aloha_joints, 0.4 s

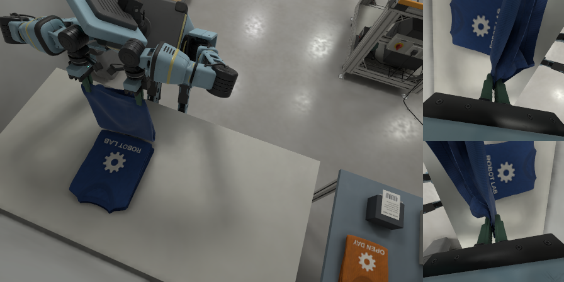R joints 151 31 -80 113 -70 102 -5, 418 -106 333, 26 -2 -97, 97 -1 26, 7. L joints 152 32 -81 113 -69 101 -5, 415 108 334, 25 1 -97, -97 -1 -25, 6. Torso joints 366. Base. Camera 877 499 1159, -42 -8 -91, -28 96 4
[2.653, 0.557, -1.421, 1.974, -1.210, 1.754, -0.094, 0.06, 2.634, 0.542, -1.403, 1.966, -1.228, 1.776, -0.085, 0.07, 0.366, 0.000, 0.000, 0.000]

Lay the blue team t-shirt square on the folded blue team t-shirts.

[2.616, 0.543, -1.429, 1.953, -1.185, 1.752, -0.109, 0.06, 2.599, 0.557, -1.409, 1.962, -1.194, 1.776, -0.083, 0.06, 0.366, 0.000, 0.000, 0.000]
